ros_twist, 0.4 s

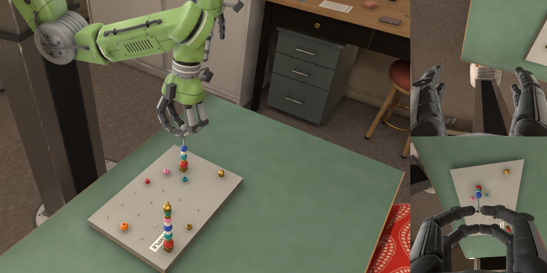R 418 -206 153, -5 -13 -99, 94 -33 0, 8, tips 18 -12 130, 18 11 130, -18 6 130, -18 -6 130. L 372 112 223, 0 0 -100, 0 -100 0, 126, tips 18 74 147, 18 -74 147, -18 -74 147, -18 74 147. Base. Camera 699 -861 726, -24 73 -63, 94 34 4

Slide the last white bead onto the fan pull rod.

right_twist: {linear: {x: 0.000, y: 0.000, z: -0.071}, angular: {x: 0.00, y: 0.00, z: 0.00}}
right_gripper: {position: 0.000}
right_thumb: {thumb_x: 0.000, thumb_y: 0.000, thumb_z: 0.000}
right_index: {index_x: 0.000, index_y: 0.000, index_z: 0.000}
right_middle: {middle_x: 0.000, middle_y: 0.000, middle_z: 0.000}
right_ring: {ring_x: 0.000, ring_y: 0.000, ring_z: 0.000}
left_twist: {linear: {x: 0.000, y: 0.000, z: 0.000}, angular: {x: 0.00, y: 0.00, z: 0.00}}
left_gripper: {position: 0.126}
left_thumb: {thumb_x: 0.000, thumb_y: 0.000, thumb_z: 0.000}
left_index: {index_x: 0.000, index_y: 0.000, index_z: 0.000}
left_middle: {middle_x: 0.000, middle_y: 0.000, middle_z: 0.000}
left_ring: {ring_x: 0.000, ring_y: 0.000, ring_z: 0.000}
cmd_vel: {linear: {x: 0.000, y: 0.000}, angular: {z: 0.000}}
